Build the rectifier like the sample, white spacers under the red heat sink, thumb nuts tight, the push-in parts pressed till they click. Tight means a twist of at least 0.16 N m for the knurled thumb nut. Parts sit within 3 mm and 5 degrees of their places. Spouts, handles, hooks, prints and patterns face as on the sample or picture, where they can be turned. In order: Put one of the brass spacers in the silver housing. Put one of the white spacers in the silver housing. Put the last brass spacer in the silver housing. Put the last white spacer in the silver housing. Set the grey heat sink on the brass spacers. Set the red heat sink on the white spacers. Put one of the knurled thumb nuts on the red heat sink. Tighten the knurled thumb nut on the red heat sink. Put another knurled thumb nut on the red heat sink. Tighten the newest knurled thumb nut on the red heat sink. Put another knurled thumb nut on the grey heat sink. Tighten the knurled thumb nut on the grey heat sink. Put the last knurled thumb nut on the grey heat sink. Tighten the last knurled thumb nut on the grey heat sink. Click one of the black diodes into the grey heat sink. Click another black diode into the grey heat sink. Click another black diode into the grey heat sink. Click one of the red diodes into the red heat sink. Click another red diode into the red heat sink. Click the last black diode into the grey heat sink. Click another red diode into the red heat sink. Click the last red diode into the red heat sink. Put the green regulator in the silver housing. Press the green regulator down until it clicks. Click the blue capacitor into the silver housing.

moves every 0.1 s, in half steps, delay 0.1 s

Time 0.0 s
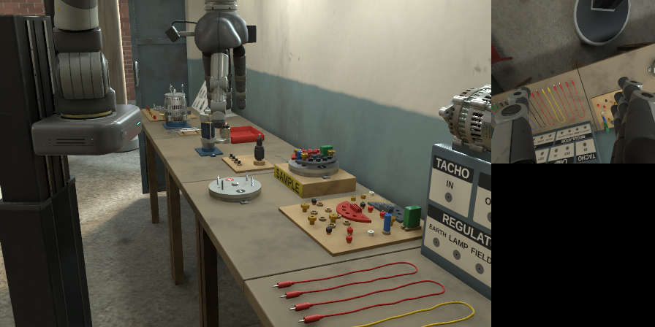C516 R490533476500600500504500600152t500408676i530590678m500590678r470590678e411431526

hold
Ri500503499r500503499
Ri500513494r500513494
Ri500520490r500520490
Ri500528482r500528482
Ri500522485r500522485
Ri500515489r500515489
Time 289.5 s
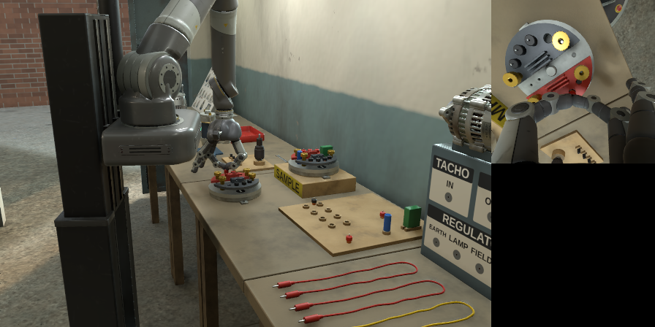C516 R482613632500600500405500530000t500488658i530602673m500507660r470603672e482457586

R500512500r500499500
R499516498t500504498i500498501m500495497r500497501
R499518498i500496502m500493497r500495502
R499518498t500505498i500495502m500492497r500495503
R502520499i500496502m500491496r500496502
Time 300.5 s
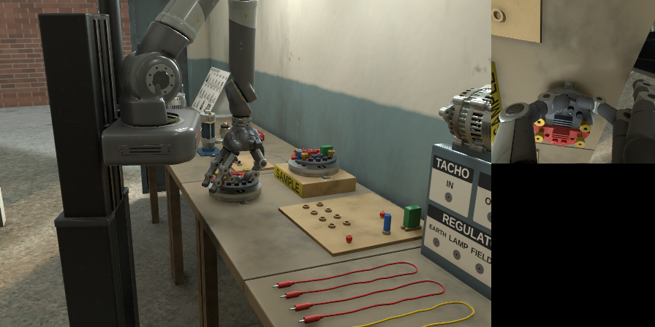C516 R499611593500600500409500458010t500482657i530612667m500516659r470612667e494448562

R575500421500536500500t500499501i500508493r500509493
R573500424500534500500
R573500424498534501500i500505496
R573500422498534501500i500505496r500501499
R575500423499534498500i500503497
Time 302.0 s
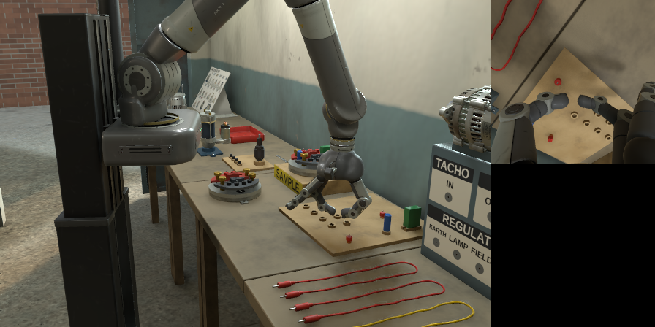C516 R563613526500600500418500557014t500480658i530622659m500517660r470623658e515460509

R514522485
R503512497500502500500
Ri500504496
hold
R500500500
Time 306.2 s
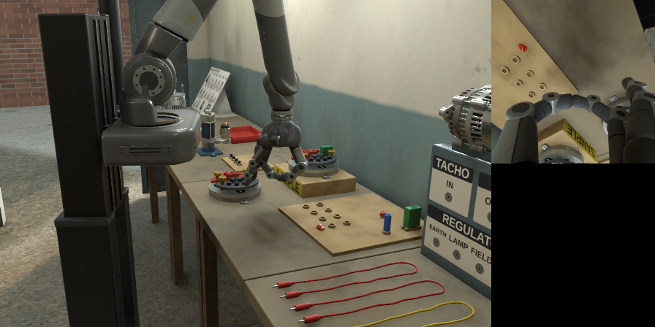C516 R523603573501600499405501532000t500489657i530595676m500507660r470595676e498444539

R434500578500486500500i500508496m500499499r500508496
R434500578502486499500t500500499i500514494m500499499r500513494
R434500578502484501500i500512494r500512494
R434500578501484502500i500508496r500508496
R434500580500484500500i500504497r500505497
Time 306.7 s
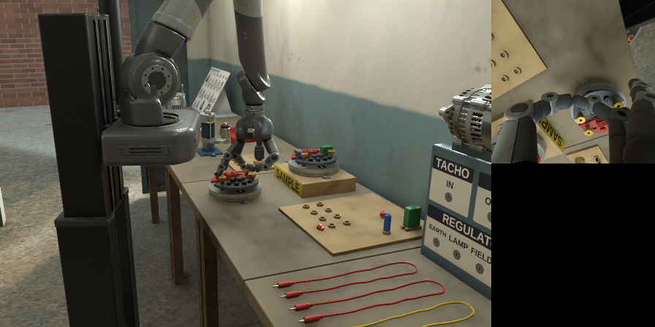C516 R505603595500600500401500517000t500487657i530606671m500508660r470606671e492444554

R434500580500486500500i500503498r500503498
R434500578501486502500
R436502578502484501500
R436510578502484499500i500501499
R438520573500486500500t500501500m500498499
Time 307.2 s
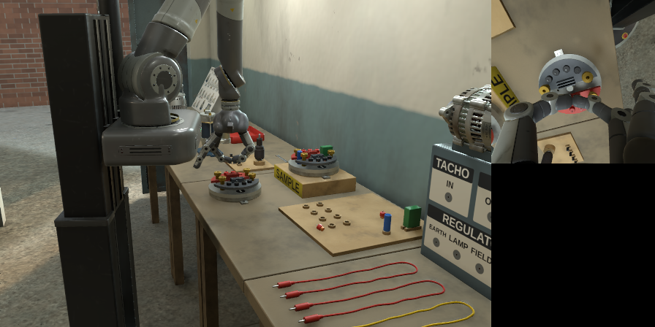C516 R486603618500600500400500502000t500487657i530609669m500508660r470610668e486447569

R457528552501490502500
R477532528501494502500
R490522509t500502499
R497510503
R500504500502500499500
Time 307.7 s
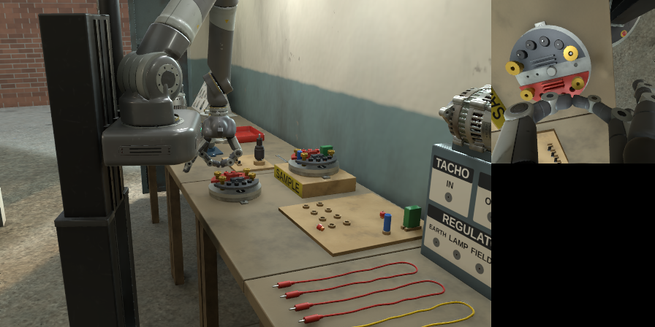C516 R478610628500600499400500495000t500487657i530610668m500508660r470610668e484454581

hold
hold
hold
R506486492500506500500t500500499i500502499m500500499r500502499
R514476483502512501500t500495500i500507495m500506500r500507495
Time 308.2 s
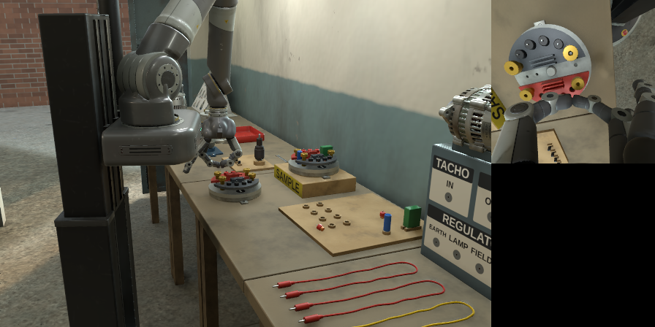C516 R478610628500600500400500496000t500487657i530610668m500508660r470610668e484454582

R523480472505522503500t500489501i500512491m500513501r500513491
R532490461503530503500t500488501i500512491m500515501r500513490
R537496458503532503500i500509493m500511501
R536500454505534503500m500505500
R536500454507536502500
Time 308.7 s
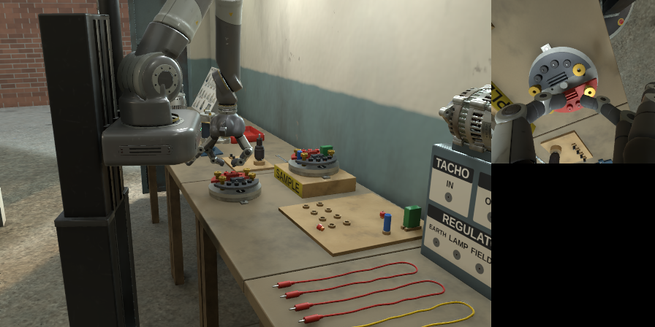C516 R486606619498600504402498521023t500476658i530625657m500523660r470625657e486449573

R536500454504534501500
R539498455504534501500
R537500456506534500500
R536500454506534500500t500501500
R536500454504536501500
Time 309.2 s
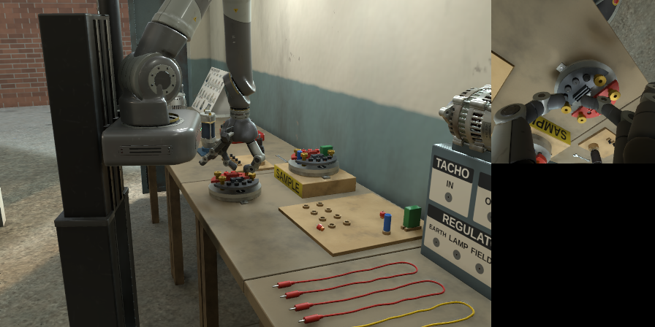C516 R497606605500599511417494555025t500475658i530624657m500523660r470625657e488445563

R536500454504536501500
R537500456506534498500
R537500456506534498500
R536500454504534499500
R537500456504534499500
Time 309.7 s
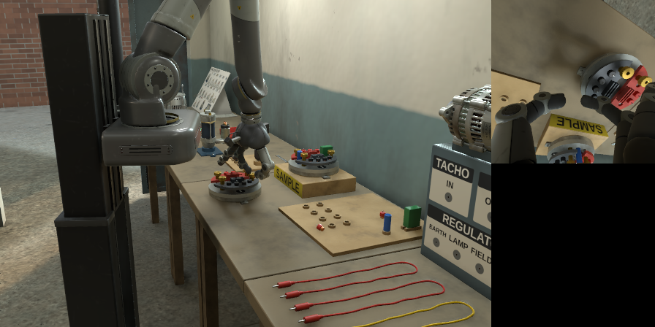C516 R507606593504599515438491578024t500476658i530624657m500523660r470625657e490444557

R535500456505534496500
R534500454505534496500
R535498456505534496500
R537498456503536497500
R537500456503536497500
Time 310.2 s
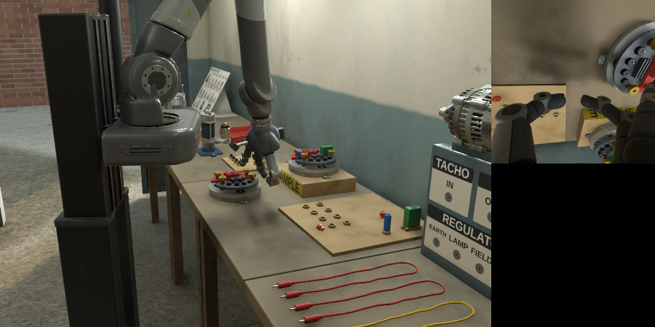C516 R518606580513598517471487595024t500476658i530624657m500523660r470625657e492443551

R535500458503534495500
R535500456503534495500
R535500456503534495500
R535500456503534495500
R535500458503534495500
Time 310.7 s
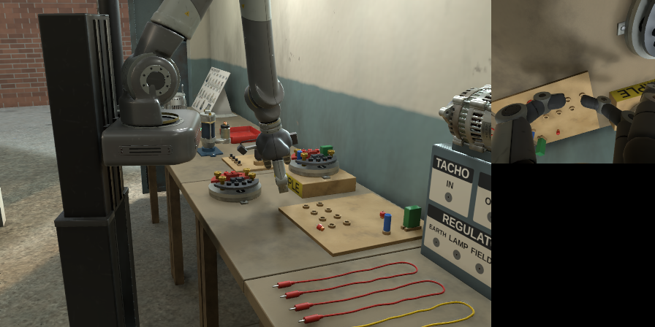C516 R527606569521597515500485599024t500476658i530624657m500523660r470625657e493443548

R535500456502534493500
R535500458502534493500
R535500458503536495500
R535500456500536494500
R535502456500534494500e510508505
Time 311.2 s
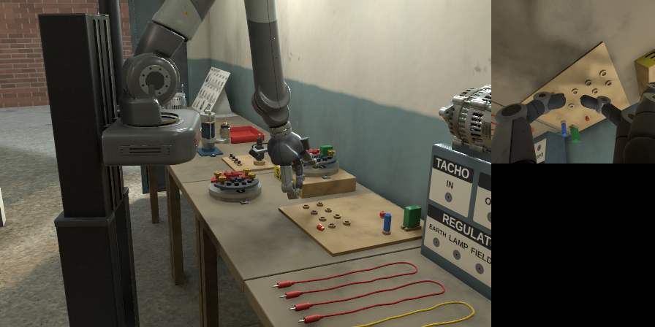C516 R537606556530595509533481593024t500476658i530624657m500523660r470625657e496444547

R536508460500534494500e518512503
R535516458500534494500e525520513
R535530458498534494500e535532521
R535540462498532494500e547542524
R522546475499522496500e548546521
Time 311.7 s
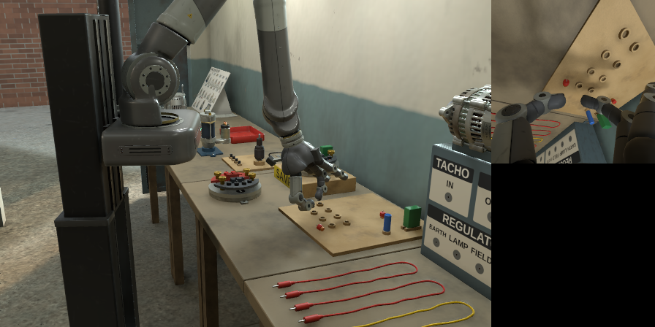C516 R548611544536593498560479577024t500476658i530624657m500523660r470625657e502449549

R511546486499512498500e543542517
R505530494
R499512498499500498500
R498504499
hold
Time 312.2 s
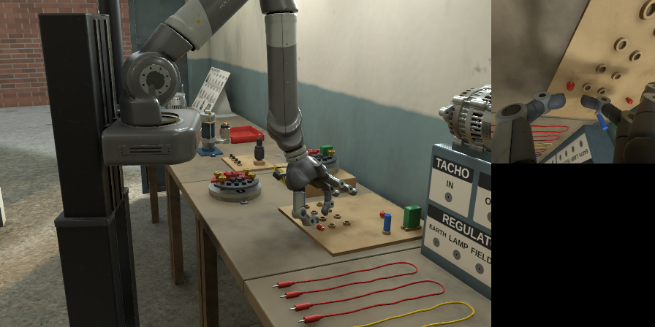C516 R550620541537593495566478572024t500476658i530624657m500523660r470625657e511458552

hold
hold
R499492502494504495500
R498490507490506488500
R497508509490506488500
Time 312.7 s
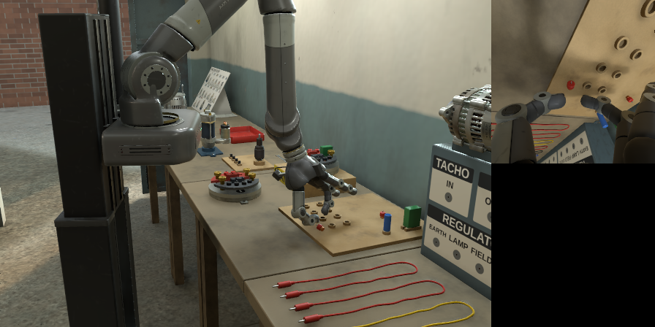C516 R550619542539592492567478571024t500476658i530624657m500523660r470625657e510458555

R497528505491504490500
R500528500494502493500
R498516501
R498512501
R500514500
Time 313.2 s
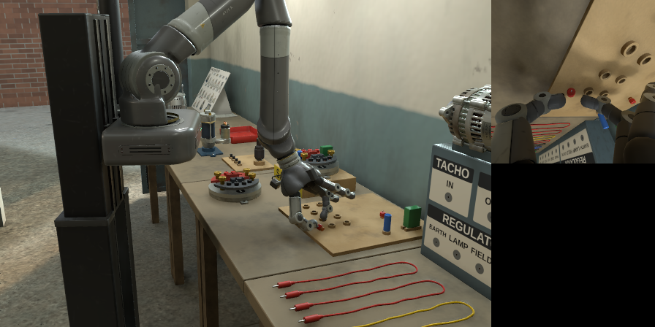C516 R550624543545588486567477571024t500476658i530624658m500523660r470625657e511465567

R500514500
R500508500t500504500m500496500
R500504500t500505500m500495500
Rm500495500
Rt500504500m500495500
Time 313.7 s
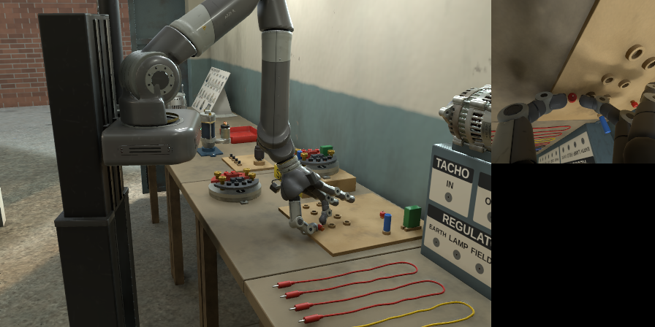C516 R550626543545588486567477571017t500479658i530624658m500519660r470625657e513468568

Rt500503500m500495500
Rt500503500m500495500
Rt500503500m500495500
Rt500499499m500499499
Rt500501498i500499501m500496497r500498502
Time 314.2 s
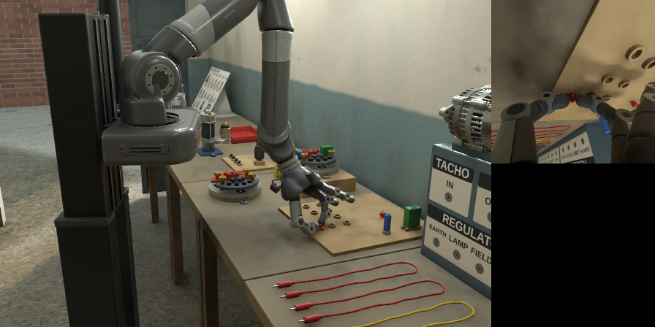C516 R550626543545588486567477571009t500482659i530624658m500515661r470625657e513468568

R499498498t500502498i500496503m500495497r500495504
R499478498i500494505r500493506
R500458500503500503500t500503499i500494505r500494505
R500458500510496512500t500504499i500492506m500495498r500492506
R501470498516494520500t500505498i500492506m500494497r500492506
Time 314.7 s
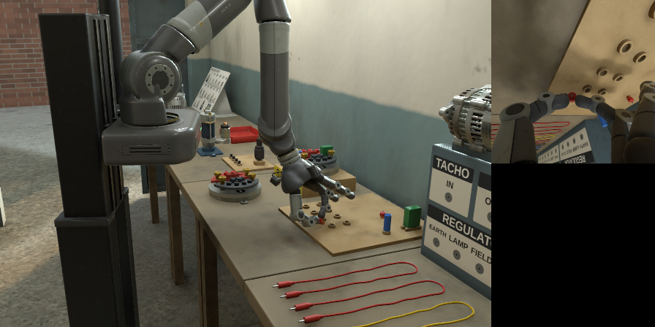C516 R549620543543590488567477571009t500482658i530618663m500513660r470618663e510463566

R503482497519494521500i500492506m500493497r500492506
R501490498518494520500t500505497i500492505m500492496r500492505
R501492498516492518500i500492505r500493505
R501496498516492518500r500494503
R501498498516494518500i500494503r500495503
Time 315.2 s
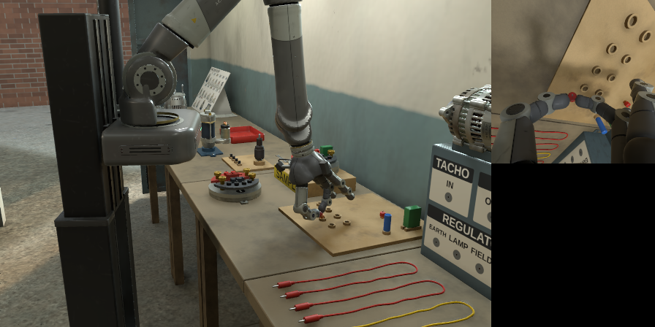C516 R549616543526596504566479572008t500482658i530606671m500514660r470607671e510453539

R504500499516496518500i500495503r500498501
R504500499518494518500i500495502r500496502
R501500498518494520500i500495502
R501500498519494521500
R504502499521492523500i500496502r500497501
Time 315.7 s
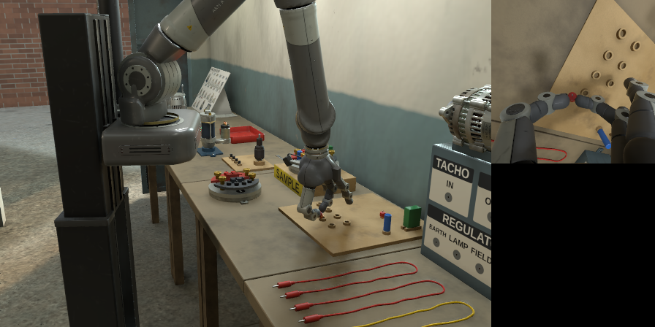C516 R549616542508598519566480572008t500482658i530598675m500514660r470600674e513456512

R504502499524492526500
R504502499525492528500r500497501
R504502499524492526500r500496501
R502504501523492527500
R502504499523492527500e521564460
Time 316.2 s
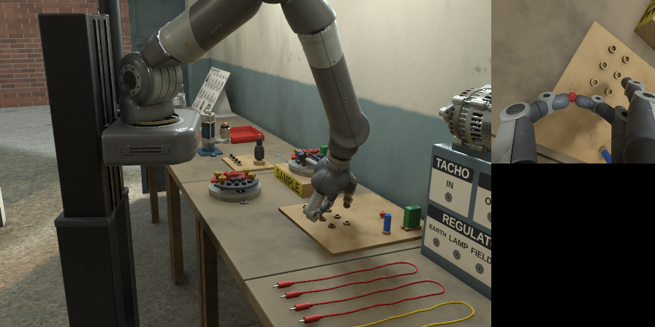C516 R550616542480589541565481574008t500482658i530595677m500514660r470594676e516473485

R502506499523492527500
R502510499520494523500
R502514499516496518500
R500516500510498512500
R498512501
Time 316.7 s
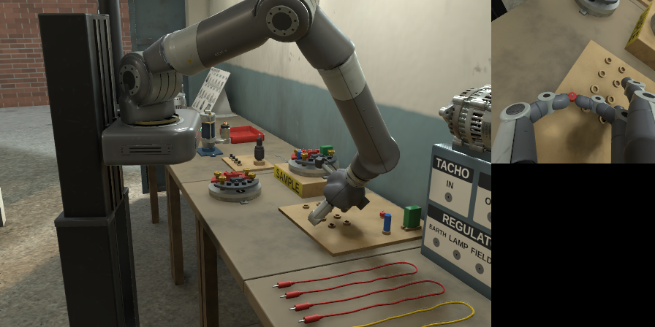C516 R550619542462576552564481574008t500482658i530595677m500514660r470594676e521487479

R499506502
R500502500
hold
hold
R500500500
R500504500
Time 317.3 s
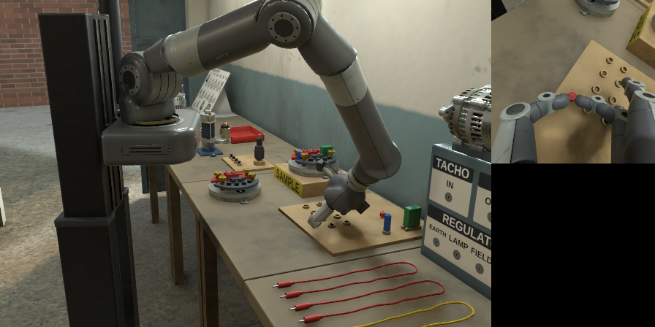C516 R550620542461576553564481574008t500482658i530595677m500514660r470594676e522490479

R500510500
R500516500
R501516502
R501514502
R500512500
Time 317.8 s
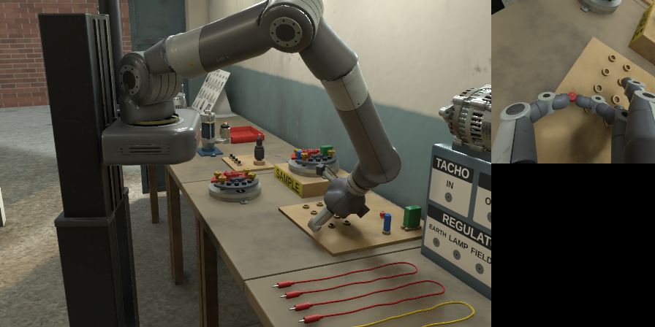C516 R550623542461576553564481574008t500482658i530595677m500514660r470594676e523492479

R499510498
R500508500
R500506500
hold
hold
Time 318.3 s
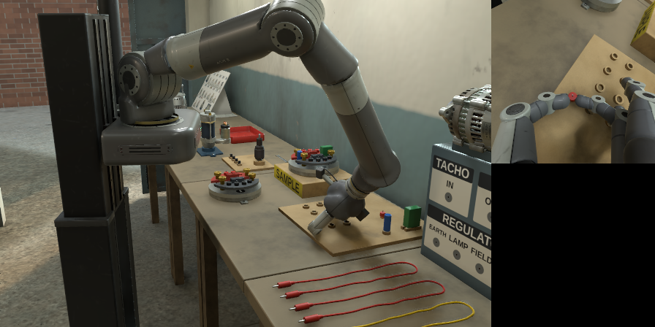C516 R550625542462576553564481574008t500482658i530595677m500514660r470595676e523494478

R500500500500500500500
hold
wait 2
Rt500504498m500494497
Rt500501499m500498499
Rt500499500m500501500
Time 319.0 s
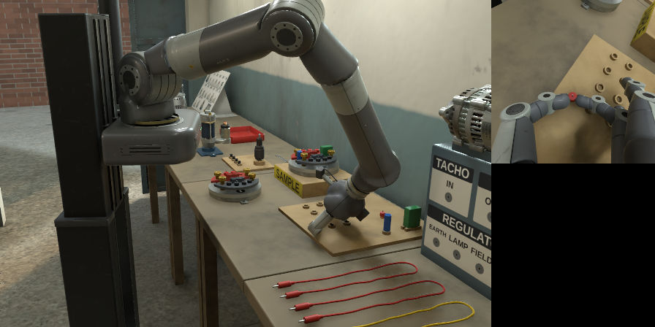C516 R550625542462576553564481574008t500482658i530595677m500514660r470595676e523494478

Rt500497500m500503500
Rt500496500m500504500
Rt500495500i500502499m500506500r500502499
Rt500495500i500516491m500507500r500512494
Ri500520488m500505500r500524486
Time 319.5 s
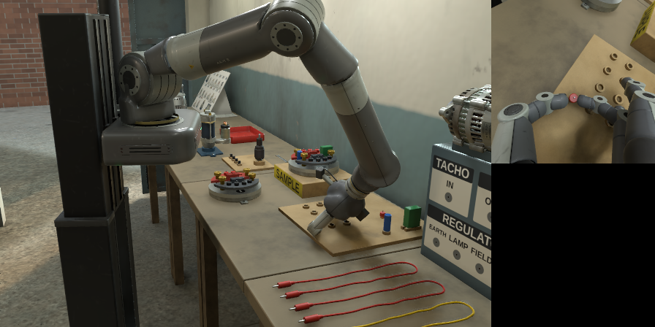C516 R550625542462576553564481574016t500479658i530595676m500518660r470595676e523494478

Ri500520487r500525484
Ri500515490
Ri500510492r500509493
Ri500507494
hold
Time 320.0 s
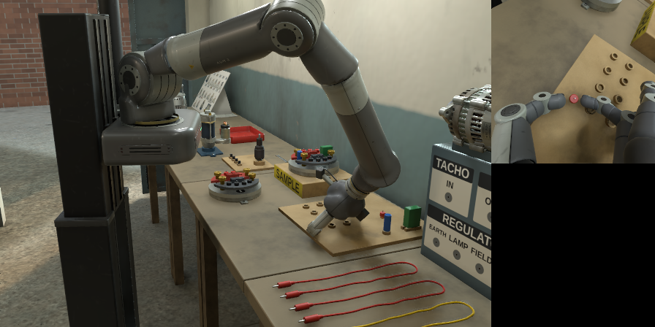C516 R550625543462576553564481574024t500475657i530620661m500522660r470622659e523494478

Ri500503498r500501499
hold
R500496500
R500476500
R500456500498500499500
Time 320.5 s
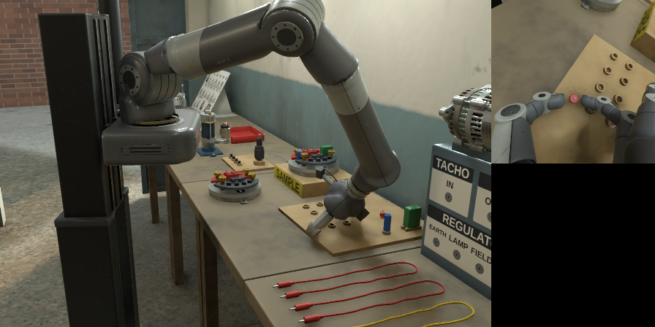C516 R550625543462576553564481574024t500475658i530625657m500522660r470624657e523494478

R498438501488502495500
R499432502480504489500
R499446502476504482500
R499466502471504481500
R499482502470504482500
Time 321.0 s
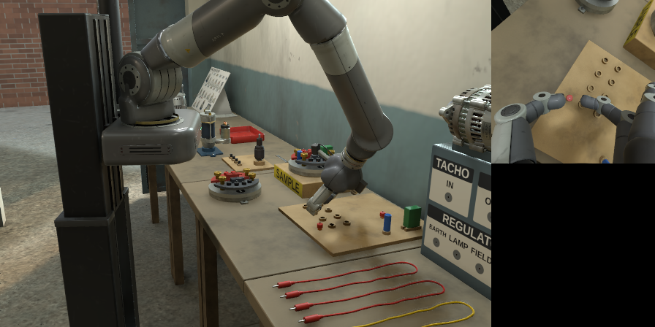C516 R550609542472587541565486575024t500475658i530625657m500522660r470625657e515469489

R499492502470502482500
R499496502471502479500
R499498502471502479500
R499502502469502480500
R499506502471500481500
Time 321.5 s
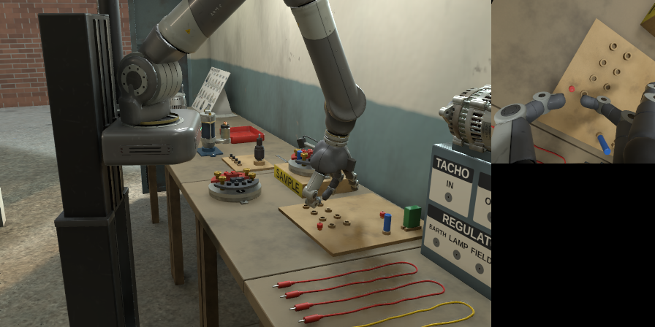C516 R550608542490598515566495575024t500475658i530625657m500522660r470625657e511454512

R499510502477500486500e496484578
R500512500484500490500e500496556
R500512500
R498508501
hold
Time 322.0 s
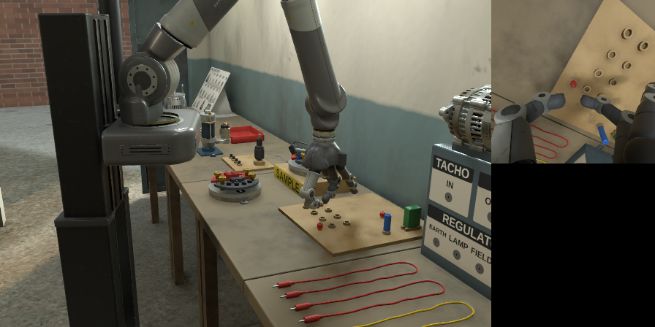C516 R550610543500600500566500575024t500475658i530625657m500522660r470625657e510452525

hold
hold
R501506504500502500500t500505500m500495500
R504512505500504500500t500502500m500497499r500499501
R504524505t500503500m500497500r500501500
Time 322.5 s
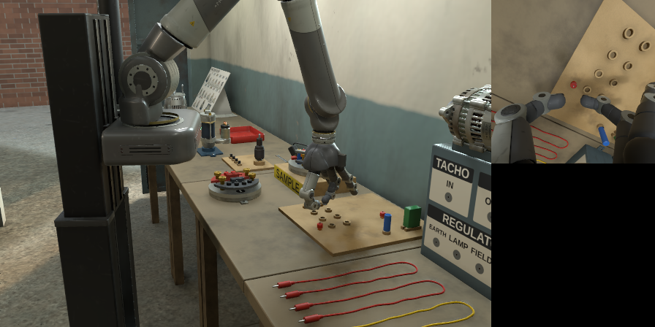C516 R550611543500600500566500575023t500476658i530625657m500522660r470625657e511453525

R501532502499502498500t500501500m500498499r500500501
R500526500t500502499i500498502m500496498r500496504
R500512500500500500500t500499500i500500499m500499500r500499500
Rt500501499i500499501m500497499r500499501
Rt500502501i500501498m500501502r500502498
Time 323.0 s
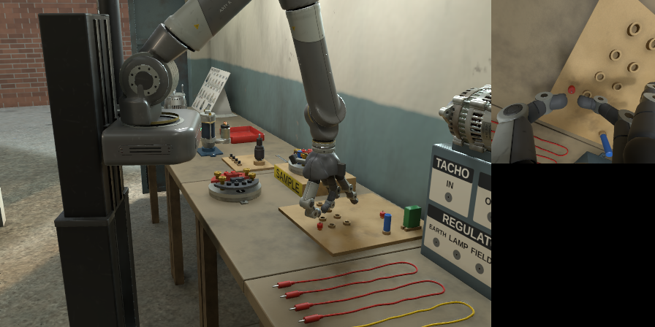C516 R550617543500600500567500574015t500478657i530623658m500517659r470622659e515457528

Rt500501500i500502498m500499500r500501500
Rt500502500i500503497m500501501r500501499
R500502500t500501500i500505496
R500510500
R500518500t500504500i500503497m500496500
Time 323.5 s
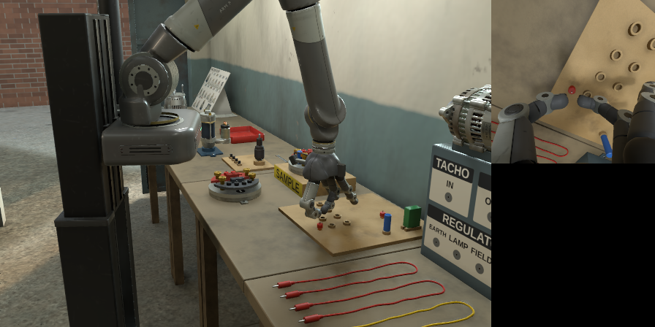C516 R550618543500600500567500574014t500480658i530623659m500517660r470623659e516457528

R500520500t500505500i500501499m500495500
R500518500
R498514501t500504500m500495500
R498510501t500504500m500495500
Rm500495500
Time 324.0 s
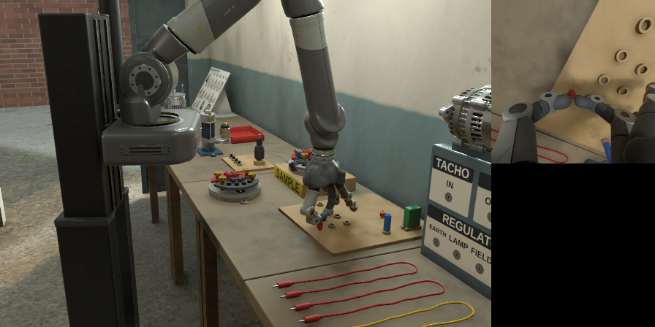C516 R550623543500600500567500574002t500486658i530625657m500510660r470622659e519461529

R500502500t500504500m500496500
Rt500504500
R500502500t500500499m500499499
Rt500501498i500497503m500496497r500501499
R499502498t500502498i500494505m500495497r500498501
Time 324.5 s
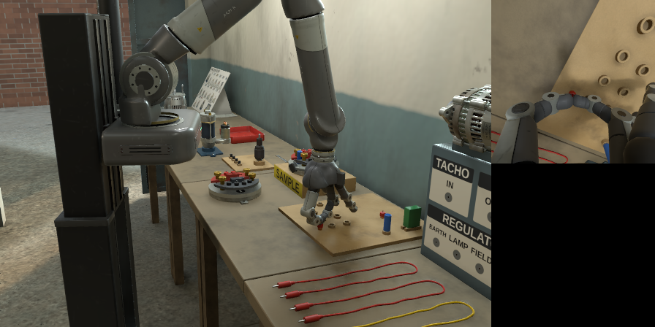C516 R550623544500600500567500574000t500488658i530625657m500508660r470622659e519461529

R499504498t500502499i500494505r500497502
Ri500495504r500497502
Rt500503499i500493505m500495498r500499501
Ri500492506m500494497r500499500
Rt500504498i500492506m500493497r500499500
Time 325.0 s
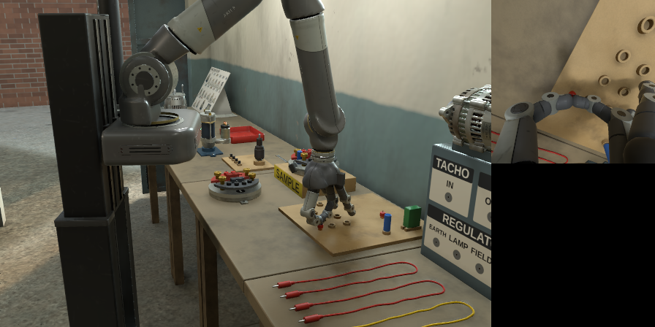C516 R550624543500600500567500574000t500488657i530616664m500507659r470613667e519462530

Ri500492505r500498501
R500500500t500505497i500492505m500492496r500492505
R500480500i500493504r500492505
R497456503i500492504m500492496r500492505
R489434518500502500500r500492504
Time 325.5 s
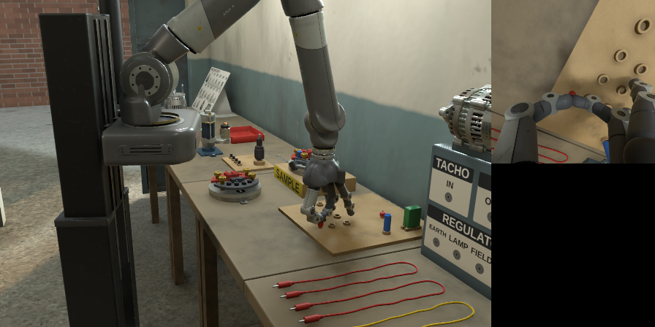C516 R550620543500600500567500574000t500488657i530604672m500507659r470606671e518460529

R479426535i500494503
R467434556500502500500i500494503r500494503
R459446571500504500500r500494503
R453462579
R450476584501504502500
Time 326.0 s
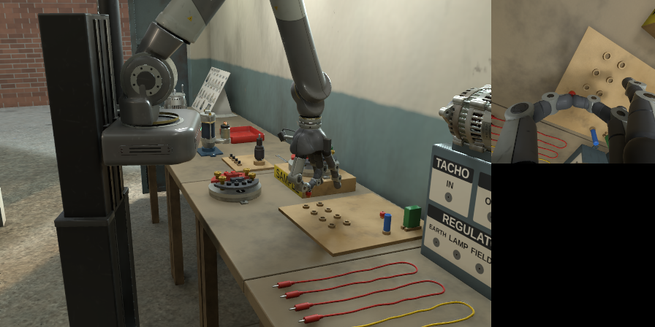C516 R542603557501600500569499572000t500488657i530595676m500507660r470597676e503447533

R449486586501506502500
R448494584501506502500
R449498586500504500500
R449500586500504500500
R449502586500504500500
